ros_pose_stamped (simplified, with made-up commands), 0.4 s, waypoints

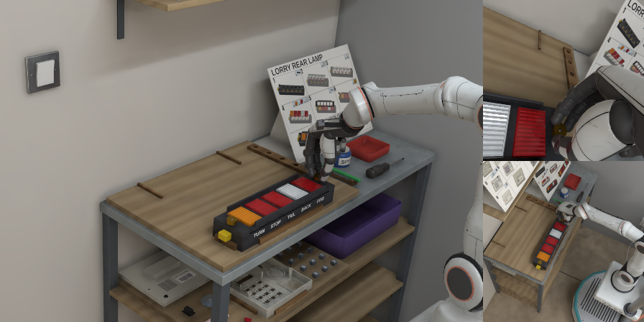R 608 -116 90, 0 1 -100, 93 -35 0, 13, tips 18 50 175, 34 84 177, 9 85 177, -14 61 79, -31 59 72. Camera -462 1258 969, 63 -63 -45, -68 -73 7
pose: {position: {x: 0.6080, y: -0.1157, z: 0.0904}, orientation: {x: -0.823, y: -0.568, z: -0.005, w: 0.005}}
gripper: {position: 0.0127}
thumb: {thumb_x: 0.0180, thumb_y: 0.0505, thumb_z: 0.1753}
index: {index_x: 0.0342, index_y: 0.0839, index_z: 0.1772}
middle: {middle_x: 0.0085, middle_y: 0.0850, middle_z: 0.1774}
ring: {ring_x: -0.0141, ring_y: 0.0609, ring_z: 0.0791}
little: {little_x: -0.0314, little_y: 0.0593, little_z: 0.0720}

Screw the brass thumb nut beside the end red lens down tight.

pose: {position: {x: 0.6086, y: -0.1150, z: 0.0909}, orientation: {x: -0.902, y: -0.432, z: 0.000, w: 0.000}}
gripper: {position: 0.0003}
thumb: {thumb_x: 0.0275, thumb_y: 0.0786, thumb_z: 0.1642}
index: {index_x: 0.0310, index_y: 0.0704, index_z: 0.1723}
middle: {middle_x: 0.0078, middle_y: 0.0697, middle_z: 0.1697}
ring: {ring_x: -0.0143, ring_y: 0.0607, ring_z: 0.0790}
little: {little_x: -0.0309, little_y: 0.0593, little_z: 0.0719}
